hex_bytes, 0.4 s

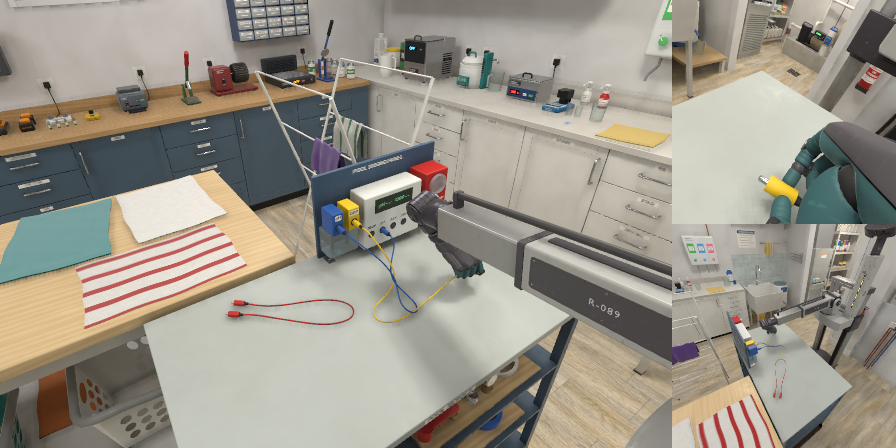R 325 686 829, 19 96 19, 66 2 -75, 0, tips 18 36 104, 19 59 104, 7 32 70, -8 28 65, -17 31 56. Base. Camera 708, -2 53 85, 100 4 0

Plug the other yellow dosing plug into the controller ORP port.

8D47085259FB7B630CFE97FF7F380F80880B80C80080080080280E7E97FB80280D800800800
